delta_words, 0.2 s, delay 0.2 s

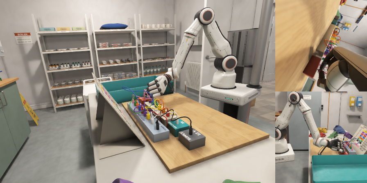R 20 313 936, -94 35 -2, 3 4 -100, 0, tips 20 54 154, 26 80 156, 9 64 89, -14 61 79, -31 59 72. Base. Camera 388, -2 29 96, 100 6 0

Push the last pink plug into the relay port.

R left 1 down 1 tipaway 0 open 6t501492500i499506500m500499505r500499502l500499502 B500500500
